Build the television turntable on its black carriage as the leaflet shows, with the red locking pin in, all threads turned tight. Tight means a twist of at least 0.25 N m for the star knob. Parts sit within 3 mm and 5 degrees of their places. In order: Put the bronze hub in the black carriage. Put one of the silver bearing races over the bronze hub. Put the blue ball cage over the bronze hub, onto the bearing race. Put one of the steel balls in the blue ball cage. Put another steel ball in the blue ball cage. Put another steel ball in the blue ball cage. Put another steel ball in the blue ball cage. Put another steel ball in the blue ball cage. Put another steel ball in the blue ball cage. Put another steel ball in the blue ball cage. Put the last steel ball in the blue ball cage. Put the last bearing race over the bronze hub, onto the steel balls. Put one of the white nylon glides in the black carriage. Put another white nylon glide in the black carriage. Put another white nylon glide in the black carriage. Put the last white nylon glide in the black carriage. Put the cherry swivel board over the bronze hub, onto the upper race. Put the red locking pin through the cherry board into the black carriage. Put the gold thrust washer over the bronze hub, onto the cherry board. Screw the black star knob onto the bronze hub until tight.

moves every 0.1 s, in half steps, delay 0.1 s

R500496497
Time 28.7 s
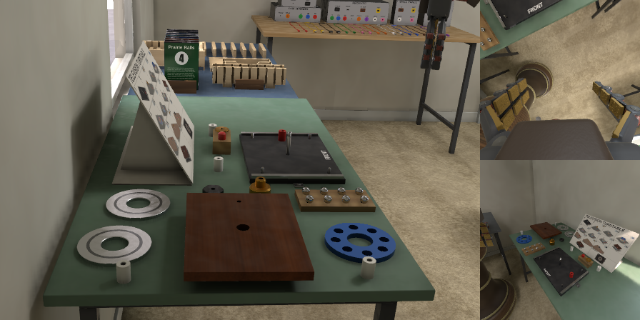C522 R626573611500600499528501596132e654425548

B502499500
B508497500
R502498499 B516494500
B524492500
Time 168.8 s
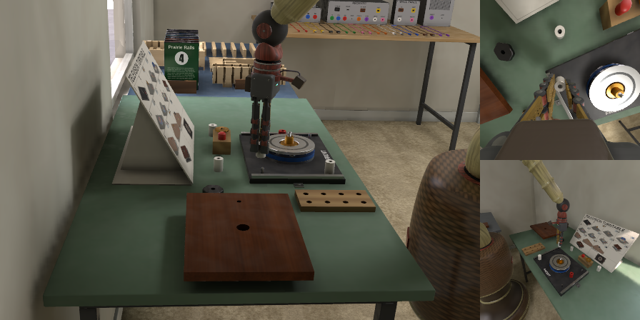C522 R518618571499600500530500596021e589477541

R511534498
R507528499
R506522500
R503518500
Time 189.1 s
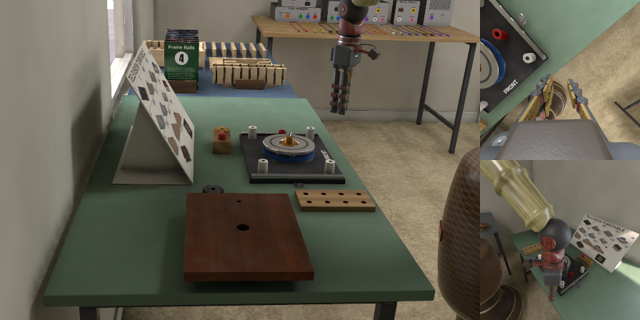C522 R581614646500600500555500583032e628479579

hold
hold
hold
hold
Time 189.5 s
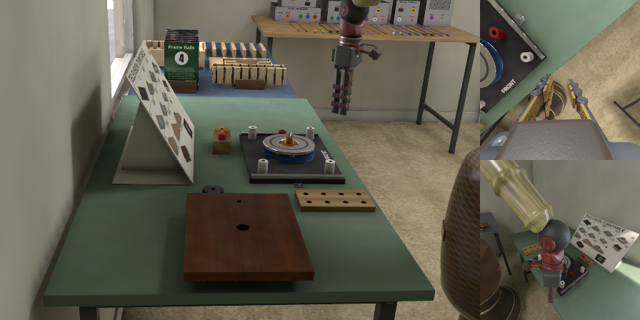C522 R581614646501600500555499583032e629480580

R499496477504492505503
R489498451508484506500
R484498424513474509500
R482498412516468513500
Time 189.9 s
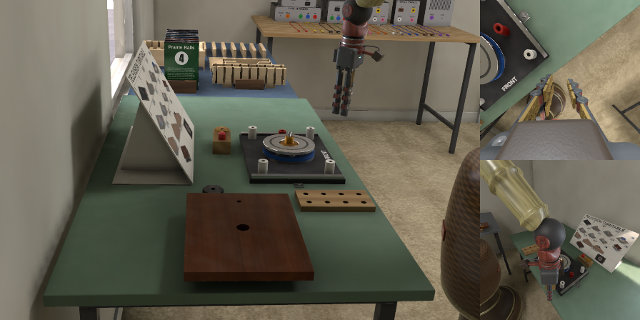C522 R580614642498600503551499586032e631477576

R484500408516466513500
R484500411516466513500
R484502411516466513500
R484500411515466511500
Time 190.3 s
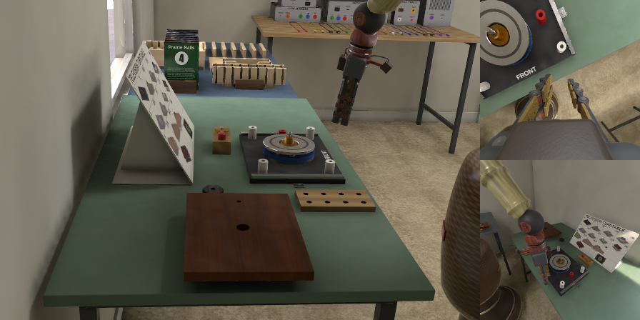C522 R577615623488598513529491595035e635471562

R485500412515466511500
R484500414515464511500
R485500415516464513500
R483498417516466513500
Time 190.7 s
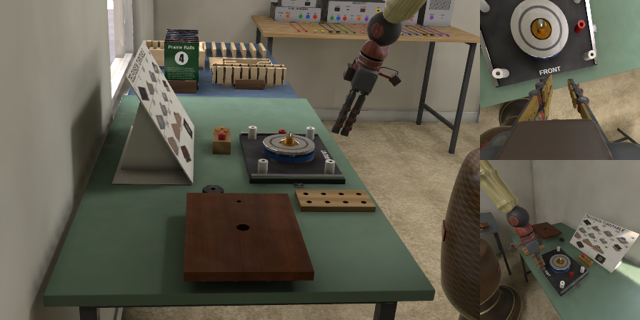C522 R573616605476595520506481598035e640468551

R485500415513466512500
R483500417513464512500
R483500417515464511500
R481500414515466514500
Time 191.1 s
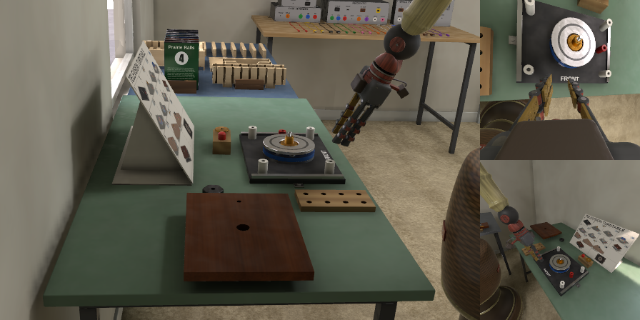C522 R570616589462590523484469594035e645467543

R481500411515466514500
R481500414515464514500
R481500416515464514500
R483502417513464512500
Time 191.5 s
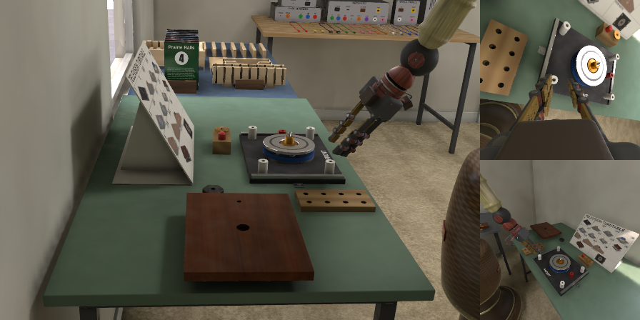C522 R566617571448583523465456583035e648468537

R483500417515466514500
R485500415516466515500
R485500415517466514500
R484500414517466514500
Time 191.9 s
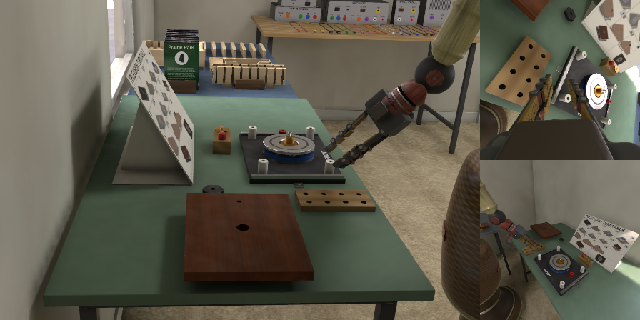C522 R562617554436575518452443566035e648470533

R482500412519468516500
R482500409519468516500
R483500407520470517500
R481500405520470517500
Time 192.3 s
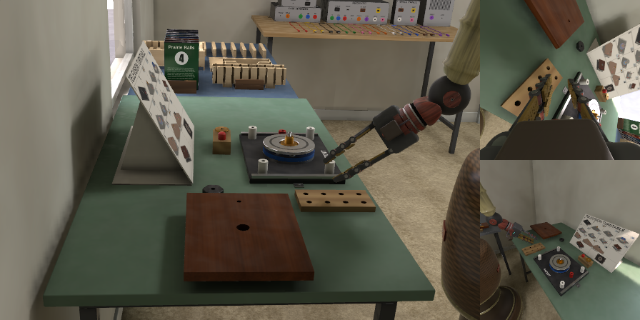C522 R559618536425565512445429545035e643474528

R482502402521470519500
R482502399520470520500
R482502397520472520500
R479500394521472521500
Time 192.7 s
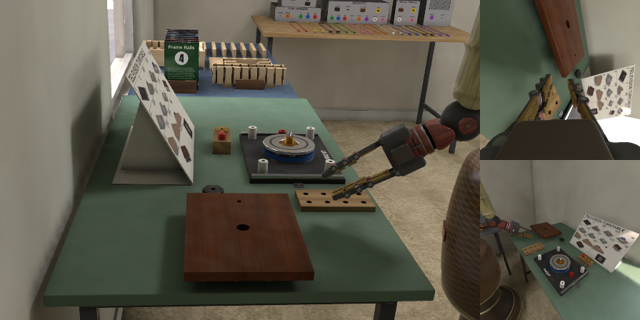C522 R555619515416554505448417522035e636480519

R481500395518474521500
R484504405515478521500
R491512434510484515500
R497520466505492509500
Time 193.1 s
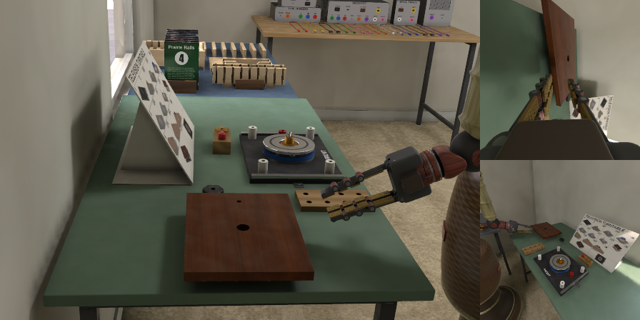C522 R550619494409540496460409501035e629489506

R499514490
R500504500500498500500
R501496502
Re468498478
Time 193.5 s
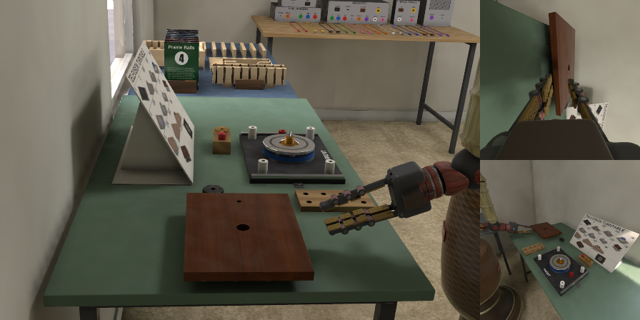C522 R549623489407537494463407497035e626494502

hold
Re474502483
Re485502489
hold
